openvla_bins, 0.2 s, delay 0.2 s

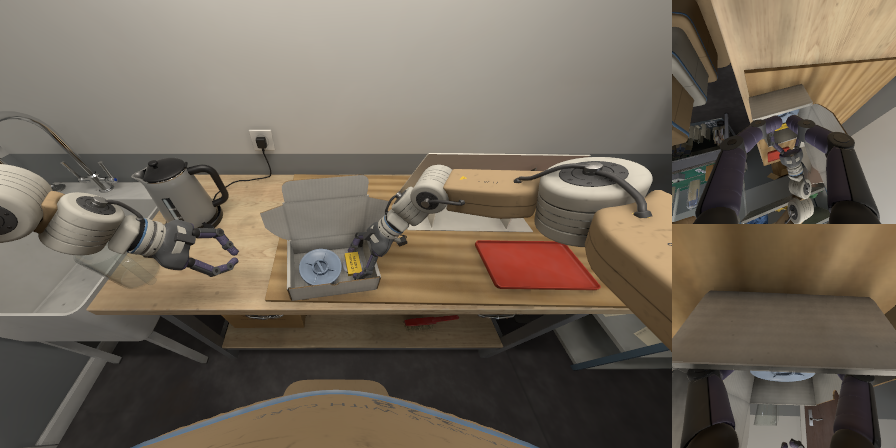R 52 107 641, -50 62 61, 13 74 -65, 65, tips 0 -41 146, 0 41 147. L -233 73 503, 51 31 80, -13 -90 43, 4, tips 0 11 144, 0 -10 146. Base. Head 0 48. Camera 595, 0 -67 -75

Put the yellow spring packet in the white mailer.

128 119 118 128 128 128 161 128 124 128 128 132 128 131 122 128 137 138 146 109 128 128 128 128 128 127 128 128 128 128 128
